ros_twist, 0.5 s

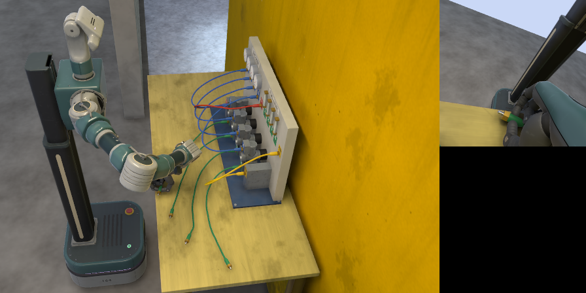R 301 -259 5, -8 -23 -97, -95 31 0, 0, tips 18 37 105, 19 58 107, 6 44 64, -10 41 57, -22 41 52. Base. Camera 310 -1386 1295, 14 72 -68, 99 -15 5

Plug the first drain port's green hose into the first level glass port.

twist: {linear: {x: 0.057, y: 0.025, z: 0.122}, angular: {x: -0.02, y: -0.01, z: 0.36}}
gripper: {position: 0.001}
thumb: {thumb_x: 0.000, thumb_y: 0.000, thumb_z: 0.000}
index: {index_x: 0.000, index_y: 0.000, index_z: 0.000}
middle: {middle_x: 0.000, middle_y: 0.002, middle_z: -0.001}
ring: {ring_x: 0.000, ring_y: 0.000, ring_z: 0.000}
little: {little_x: 0.000, little_y: 0.001, little_z: -0.002}
cmd_vel: {linear: {x: 0.000, y: 0.000}, angular: {z: 0.000}}
